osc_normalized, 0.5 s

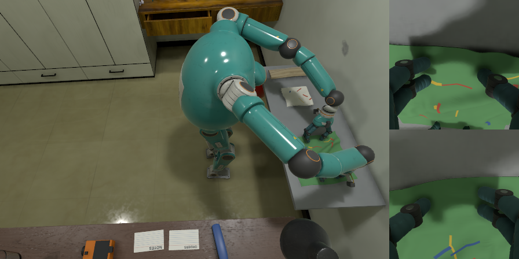R 455 -448 848, -3 0 -100, -100 -4 3, 55, tips 0 -36 145, 12 35 147, -12 35 147. L 447 -245 850, -6 -31 -95, 100 2 -7, 54, tips 0 36 146, 12 -35 147, -12 -35 147. Base. Camera -124 -782 1840, -3 53 -85, 100 -2 -5

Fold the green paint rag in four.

[-0.004, 0.004, -0.031, 0.000, 0.000, 0.000, 0.12, 0.000, 0.000, 0.000, 0.000, 0.000, 0.000, 0.000, 0.000, 0.000, 0.000, -0.006, -0.023, 0.000, 0.000, 0.000, 0.12, 0.000, 0.000, 0.000, 0.000, 0.000, 0.000, 0.000, 0.000, 0.000, 0.000, 0.000, 0.000]
